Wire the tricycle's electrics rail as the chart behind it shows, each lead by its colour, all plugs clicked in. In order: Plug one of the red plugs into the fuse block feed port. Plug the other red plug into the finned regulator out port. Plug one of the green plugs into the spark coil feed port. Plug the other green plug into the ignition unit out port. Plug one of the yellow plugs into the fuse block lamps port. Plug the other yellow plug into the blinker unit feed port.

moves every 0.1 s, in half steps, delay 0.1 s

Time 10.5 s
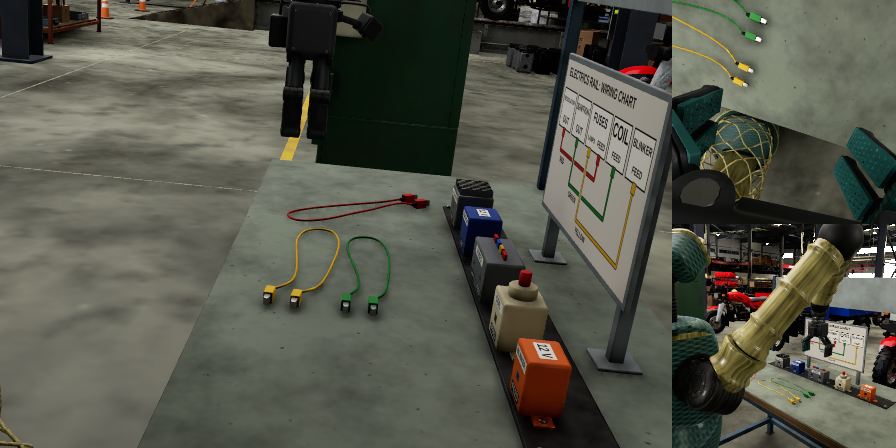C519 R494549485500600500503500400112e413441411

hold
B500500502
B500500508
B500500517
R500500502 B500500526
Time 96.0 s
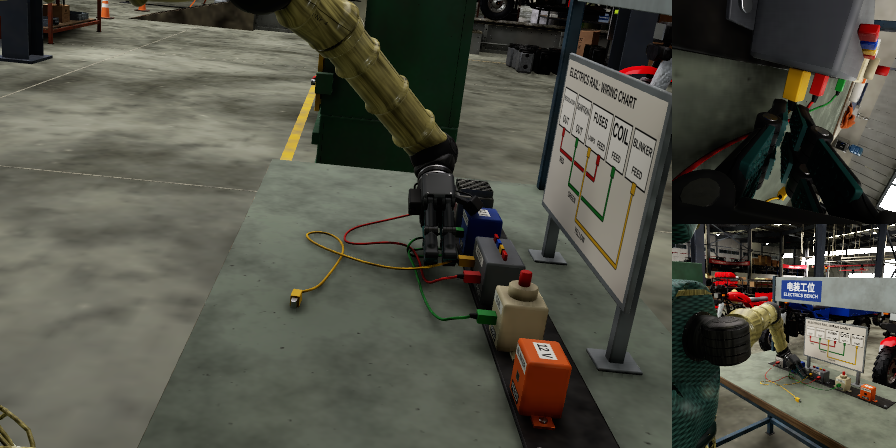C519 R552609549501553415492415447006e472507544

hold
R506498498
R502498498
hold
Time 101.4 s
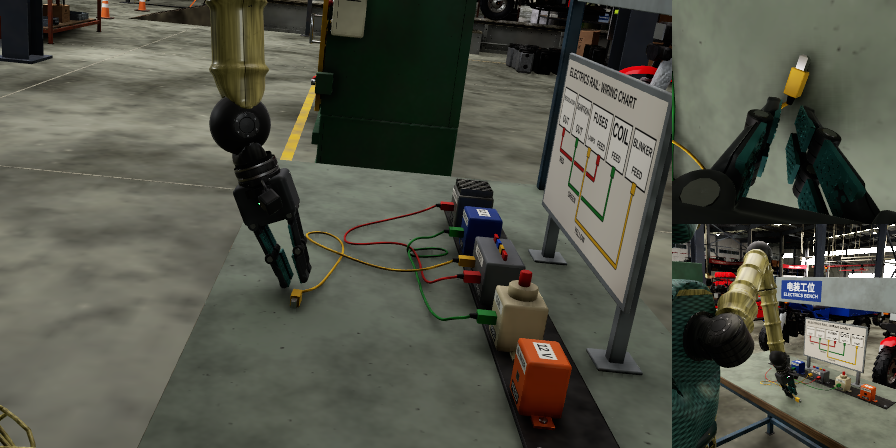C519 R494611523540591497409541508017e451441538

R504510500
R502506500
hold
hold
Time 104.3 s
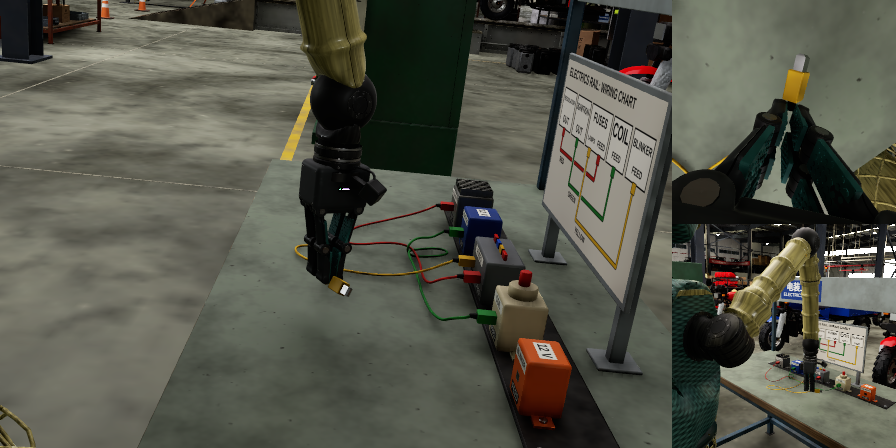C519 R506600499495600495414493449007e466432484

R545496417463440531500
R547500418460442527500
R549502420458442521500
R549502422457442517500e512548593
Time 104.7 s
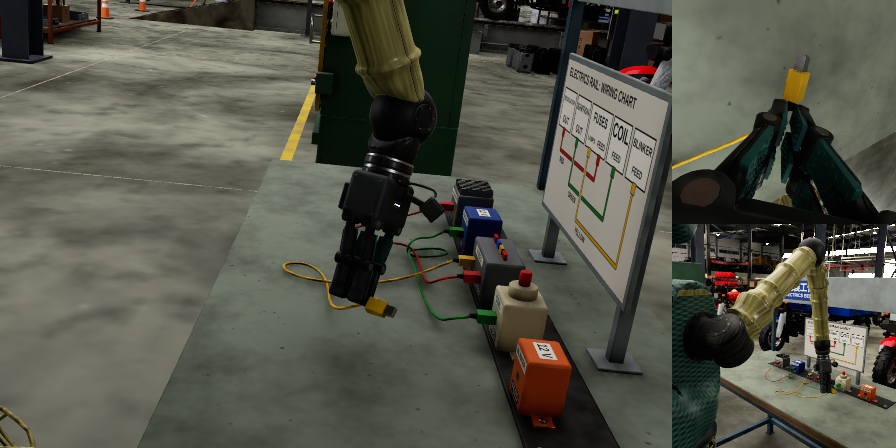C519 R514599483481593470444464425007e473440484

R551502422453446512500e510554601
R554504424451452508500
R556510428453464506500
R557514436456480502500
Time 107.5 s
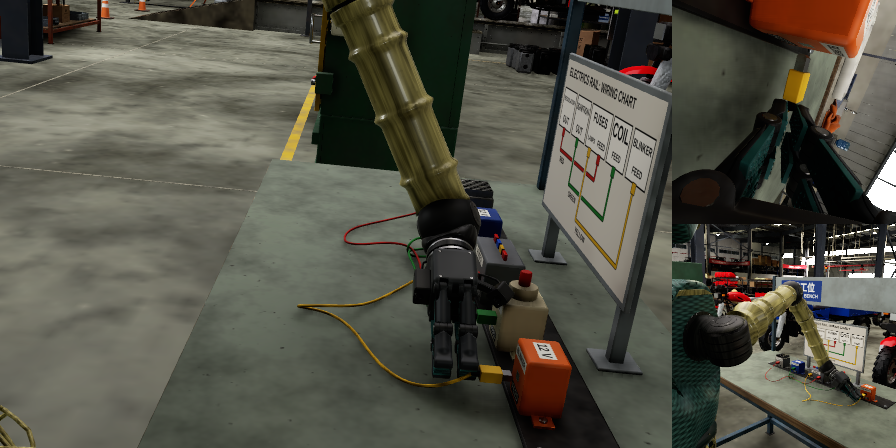C519 R545609456497546411493411454007e482482518

R510498501
R510498501498500500500
R510500503490500501500
R510500505482498501500
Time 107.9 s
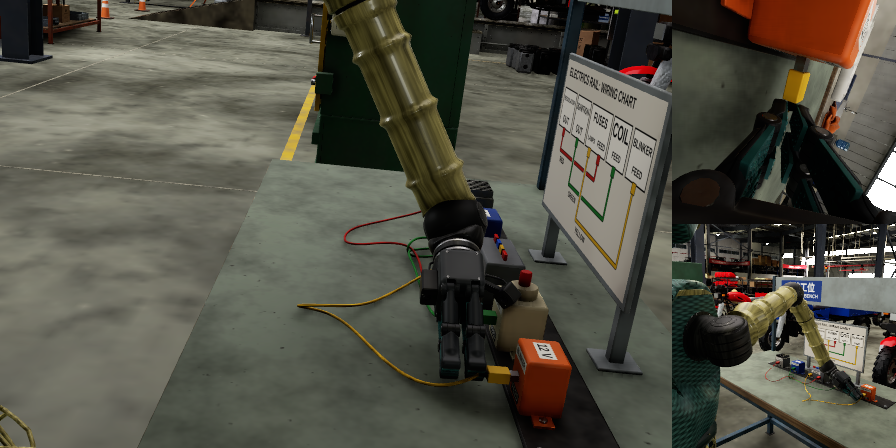C519 R547609456497546411493411454007e483483518

R512500505486498499500
R514500503496498500500
R512498499504498500500
R516498499508498499500
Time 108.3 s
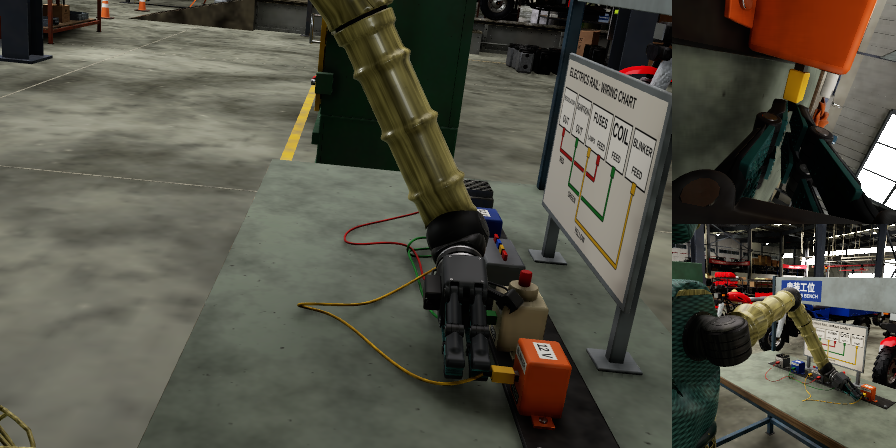C519 R549609457496538408494408462007e483489520

R518498499
R518500499
hold
hold
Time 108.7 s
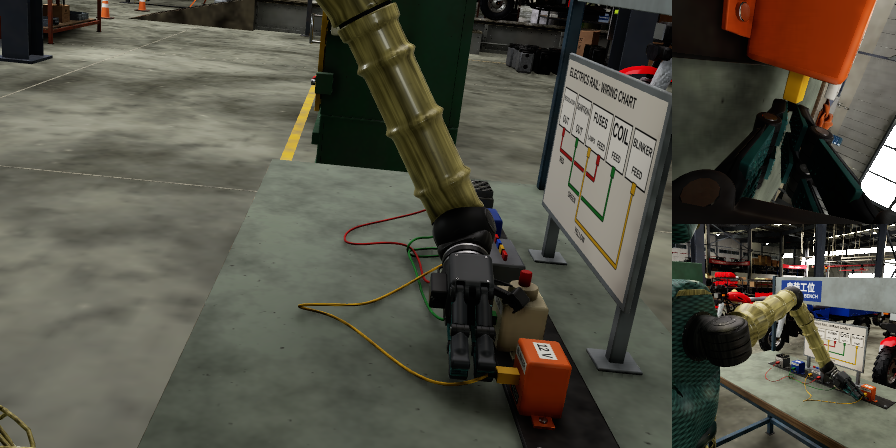C519 R550609457496542409494409459007e484488518

R508498501e500494496
R504498500e498492500
hold
R504498500
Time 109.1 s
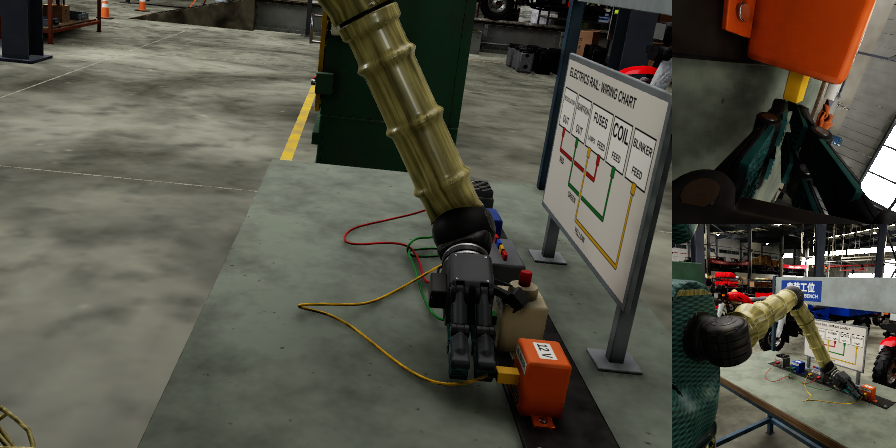C519 R550609457496542409494409459007e484487518

hold
hold
R500500500500500500500
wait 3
R500500500500500500539
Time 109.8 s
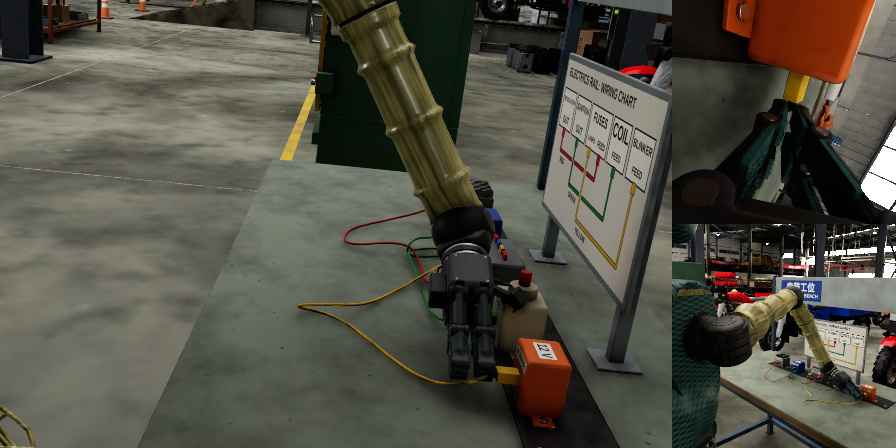C519 R550609457496542409494409458007e484487518

hold
hold
hold
R498496504502500500500
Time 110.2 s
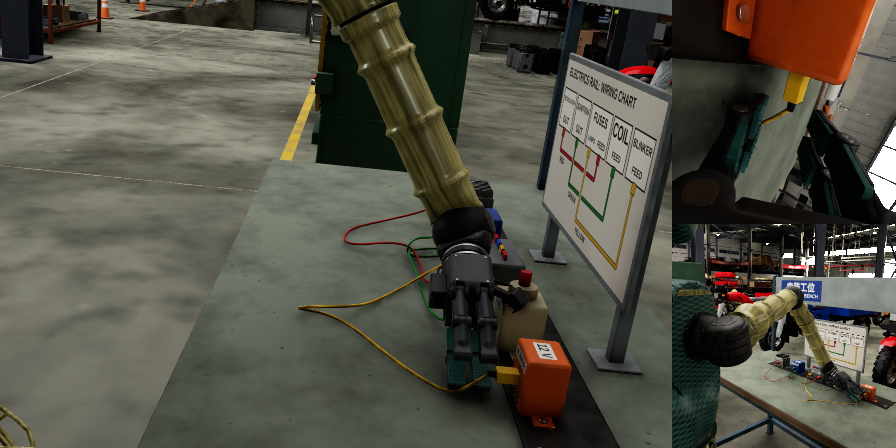C519 R550609457496542409494409458046e484487518

R493484513512498499500
R486468525524496500500
R473448530538498501500
R462436529548500500500
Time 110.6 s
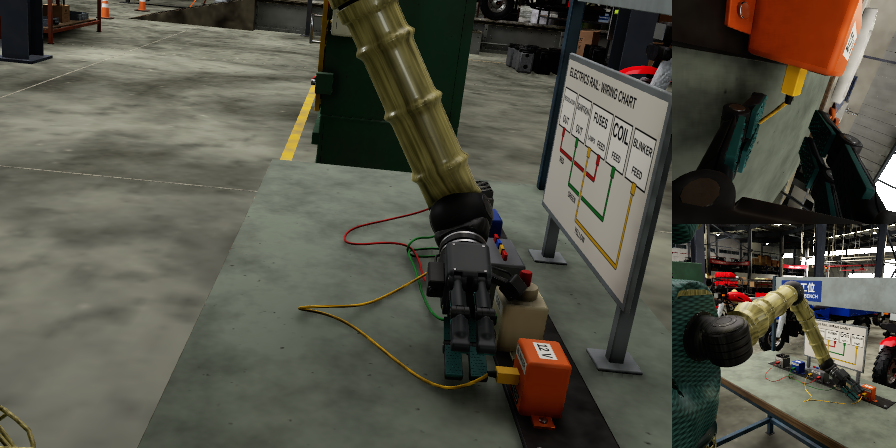C519 R549606459498550413494413451046e482478517

R456430521552500500500e466346395
R453428514552500502500e461354368
R453426510554500502500e454366346
R453428506554500502500e448384331
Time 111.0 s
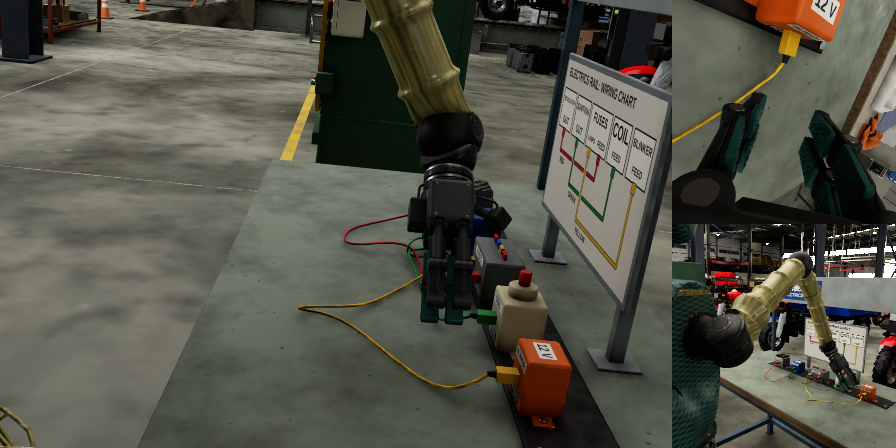C519 R540591464499577436495436423046e474447497

R460440503544502502500e452416346
R470456500532502503500
R484478501518502501500
hold
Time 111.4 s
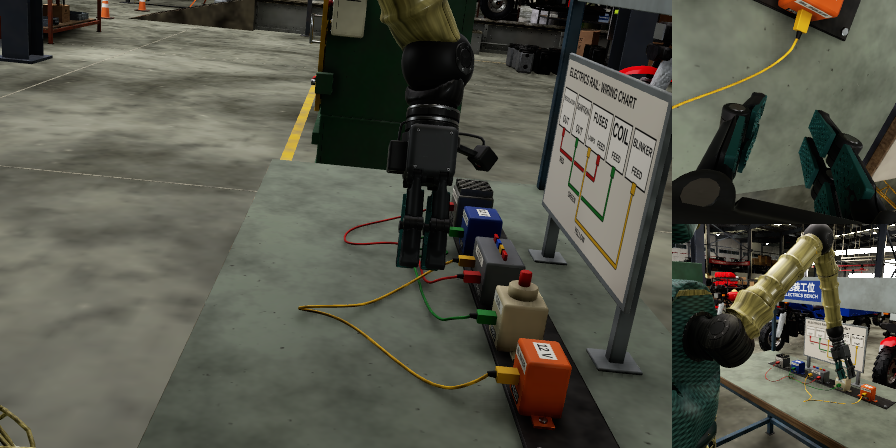C519 R532579465499592462495462408046e464428467

R500500502502500502500
hold
R498500498500500500500
R498500500
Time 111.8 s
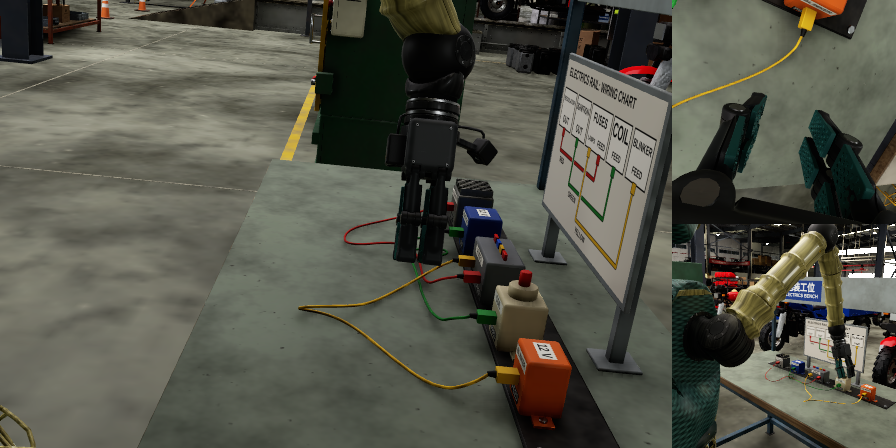C519 R531577465498594467496467406046e463427463

hold
hold
hold
hold
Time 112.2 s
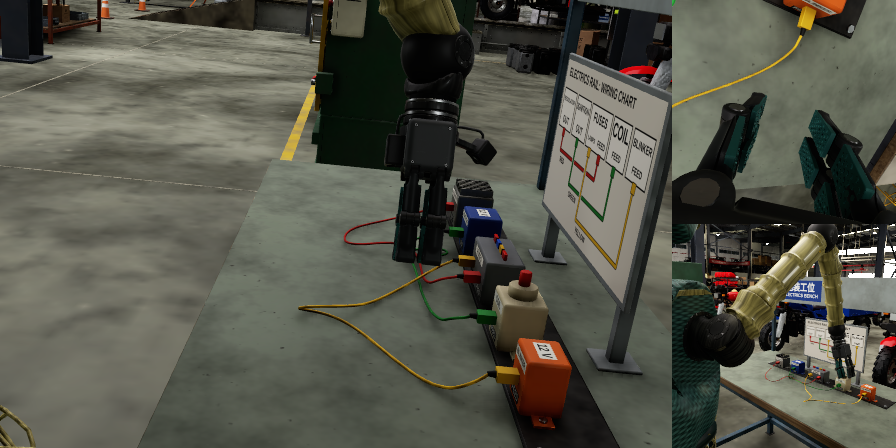C519 R531578465498594467495467406046e463427464

hold
hold
hold
hold
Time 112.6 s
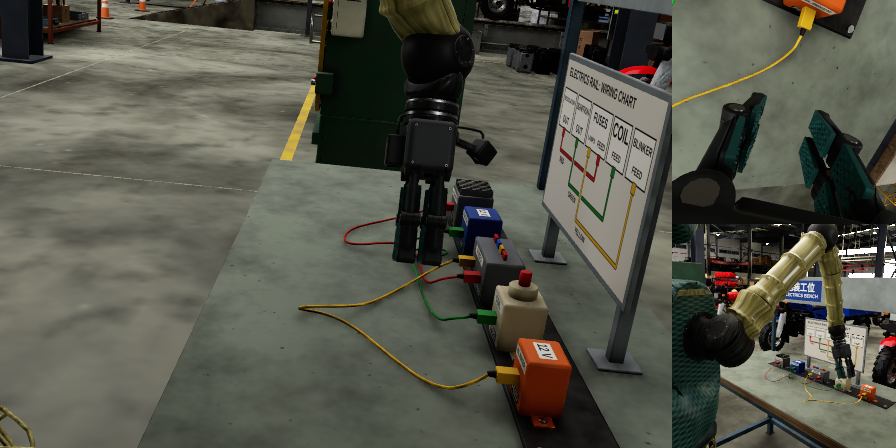C519 R531578465498594467495467406046e463427464

hold
hold
hold
hold
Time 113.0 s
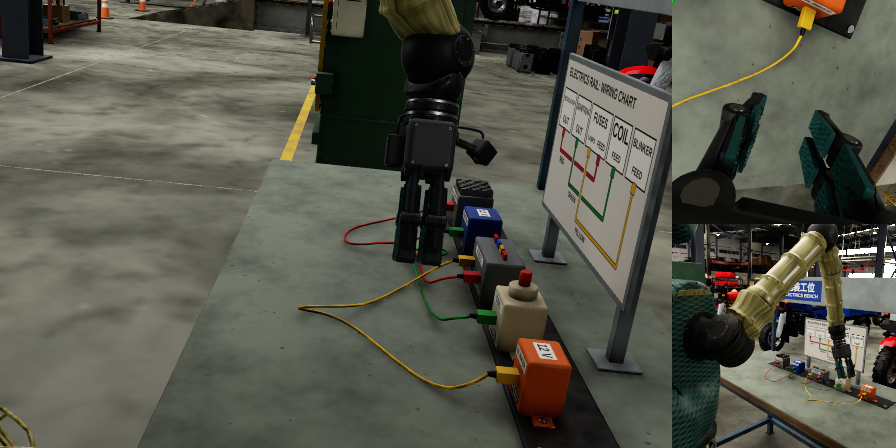C519 R531578465498594467495467406046e463427464

done
